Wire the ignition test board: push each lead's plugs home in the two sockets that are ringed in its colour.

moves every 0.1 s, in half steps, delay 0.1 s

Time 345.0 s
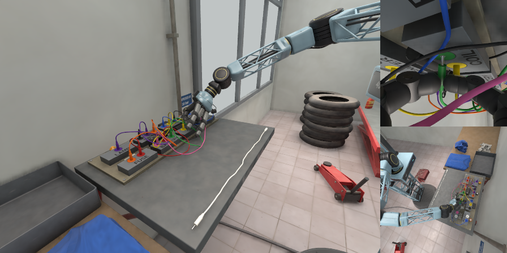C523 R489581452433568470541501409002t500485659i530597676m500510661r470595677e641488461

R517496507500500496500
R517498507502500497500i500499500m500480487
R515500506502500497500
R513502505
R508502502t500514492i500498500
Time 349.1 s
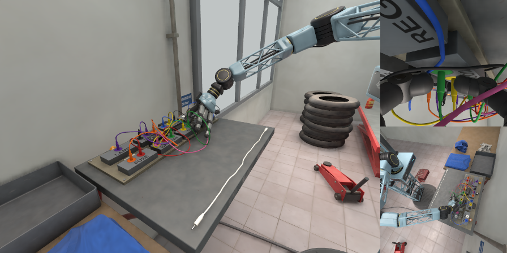C523 R494584454435570471541500409024t500475657i530623658m500523660r470623659e642487461

R502482501t500501500
R503464502m500499500
R502438501499500502500
R498420496496500507500
R483408490494500515500
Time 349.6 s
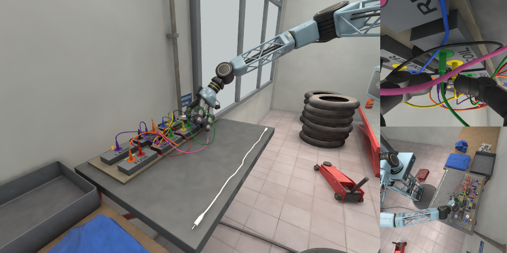C523 R494575454435570470541500409024t500475657i530624657m500522660r470625657e644483461

R465406485491500520500
R458412481490498522500
R460424482491498520500
R471442486493500517500
R480460491495500513500
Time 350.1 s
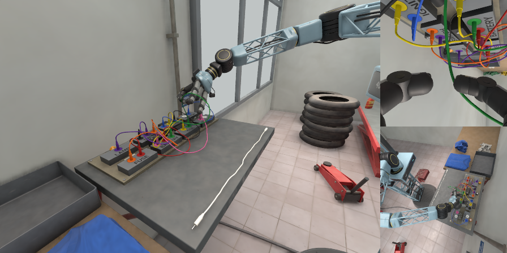C523 R486553450425557466542500409023t500475657i530624657m500522660r470625657e648484460

R490480494
hold
hold
hold
hold
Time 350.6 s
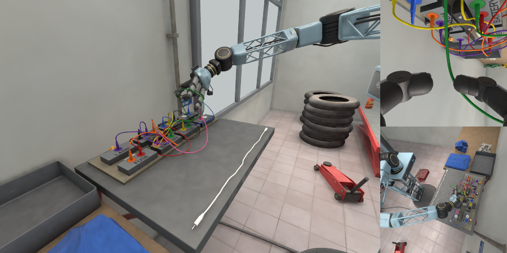C523 R484550449423553465542500409023t500475657i530624657m500522660r470625657e649487460

R505500503504502493500
R510498503508504486500
R510496503512504479500
R511498504514504476500
R511498504516504477500
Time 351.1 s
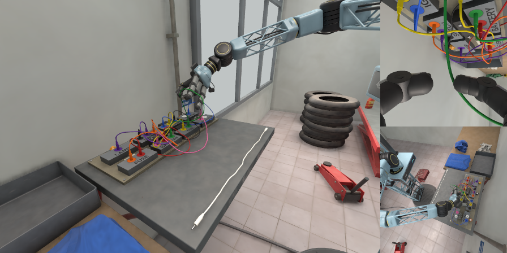C523 R486550450428562470539501408023t500475657i530624657m500522660r470625657e646475460

R514498503516504477500
R514498503516502477500
R513498505517502475500
R511498504517504475500
R511496504517504475500
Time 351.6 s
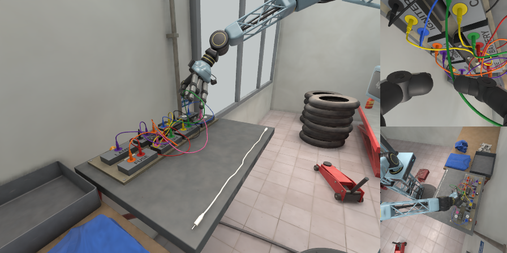C523 R489550452441579482538506408023t500475657i530624657m500522660r470625657e635448454

R511498504516504477500
R511498504516502477500e442430460
R514500503517502475500e443436459
R511498504517502475500e440440457
R511500504517502475500
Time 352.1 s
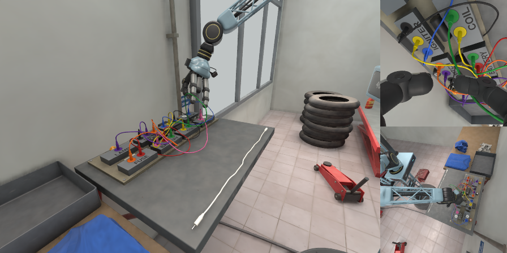C523 R493549453458591495537512408023t500475657i530624657m500522660r470625657e621428444

R511498504516502477500
R511500504517502478500
R511500504518502476500
R511500504518502476500
R511500504516502477500
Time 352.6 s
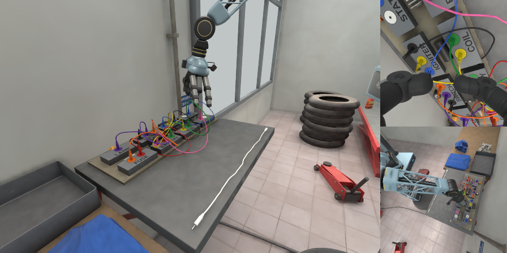C523 R496549455477597509538517409023t500475657i530624657m500522660r470625657e606416433

R511500504515500478500
R510500503513500482500
R504500500509500489500
hold
R502500501
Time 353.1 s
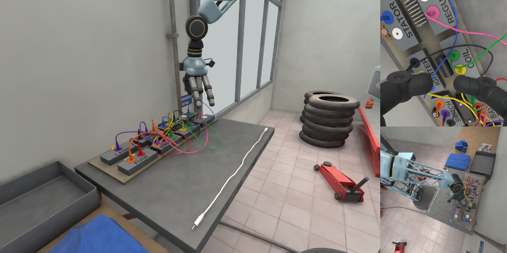C523 R499549456491598519541521411023t500475657i530624657m500522660r470625657e596412426

hold
hold
hold
hold
hold
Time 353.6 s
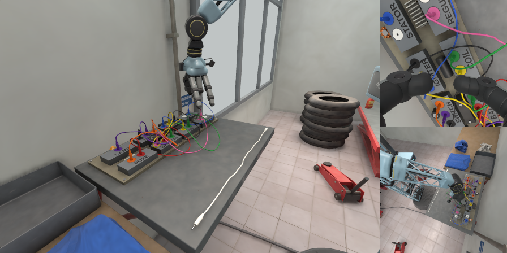C523 R499549456491598519541521411023t500475657i530624657m500522660r470625657e595412426

hold
R519500499498498499500
R543500497497494498500
R574502496495490497500
R595506494492486498500e577486514
R611512494489484496500e590492519
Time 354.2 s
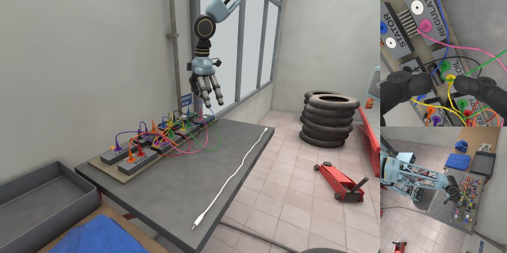C523 R509550455492598516545518413023t500475657i530624657m500522660r470625657e601410426

R620516495488480493500e595498519
R621520493487478490500
R622524491487478490500
R621526493487478490500
R621526493487478490500
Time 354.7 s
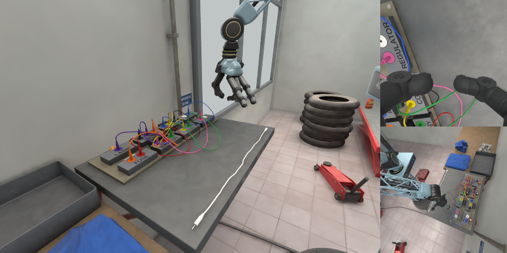C523 R540555453496600505561506421023t500475657i530624657m500522660r470625657e624408430

R620526492486478488500
R619528494488478489500e575516513
R611538494490480490500e566522514
R601548495492482491500e548526516
R582562493493484489500e527534522
